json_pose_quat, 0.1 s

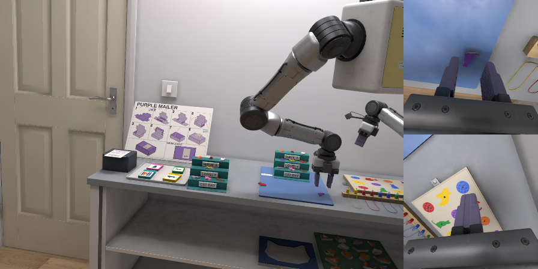R 307 -327 936, 23 15 -96, 53 -85 -1, 0. L 180 18 815, 0 1 -100, -59 -80 -1, 36. Base. Camera -807 1117 1250, 86 -47 -19, -46 -88 7
{"right": {"position": [0.307, -0.327, 0.936], "rotation": [0.041, -0.953, -0.270, -0.132], "gripper": 0.000}, "left": {"position": [0.180, 0.018, 0.815], "rotation": [0.004, -0.950, 0.313, 0.000], "gripper": 0.036}, "base": [0.000, 0.000, 0.000]}

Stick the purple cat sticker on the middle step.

{"right": {"gripper": 0.001}, "left": {"position": [0.180, 0.019, 0.812], "rotation": [0.000, -0.950, 0.313, 0.000], "gripper": 0.033}}
